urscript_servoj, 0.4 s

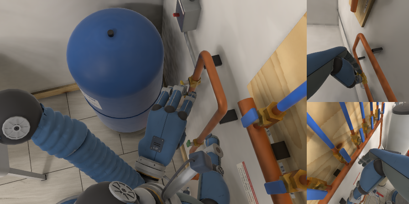R joints 152 34 44 135 97 90 33, 539 -353 1470, 70 -8 -71, -40 -87 -30, 154, tips 26 -17 196, 37 167 199, 7 168 200, -22 168 194. L joints 86 -24 38 76 17 108 -32, 740 -168 1191, 89 7 -46, -44 -20 -88, 8, tips 26 -55 197, 38 -87 200, 6 -90 199, -22 -82 194. Torso joints 565. Camera 428 -232 2066, 27 16 -95, 51 -86 0
servoj([2.6533, 0.5999, 0.7764, 2.3533, 1.6924, 1.5762, 0.5730]) # right
rq_move(0) # right
set_thumb([0.026, -0.017, 0.196]) # right
set_index([0.037, 0.167, 0.199]) # right
set_middle([0.007, 0.168, 0.200]) # right
set_ring([-0.022, 0.168, 0.194]) # right
servoj([1.4995, -0.4148, 0.6649, 1.3225, 0.3043, 1.8866, -0.5586]) # left
rq_move(242) # left
set_thumb([0.026, -0.055, 0.197]) # left
set_index([0.038, -0.087, 0.200]) # left
set_middle([0.006, -0.090, 0.199]) # left
set_ring([-0.022, -0.082, 0.194]) # left
set_torso([0.565])

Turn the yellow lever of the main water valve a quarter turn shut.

servoj([2.6502, 0.5967, 0.7768, 2.3489, 1.6929, 1.5759, 0.5710]) # right
servoj([1.2153, -0.4176, 0.5602, 1.0195, -0.0867, 1.9548, -0.7947]) # left
rq_move(255) # left
set_thumb([0.028, -0.064, 0.195]) # left
set_index([0.037, -0.078, 0.197]) # left
set_middle([0.007, -0.084, 0.198]) # left
set_ring([-0.022, -0.083, 0.194]) # left
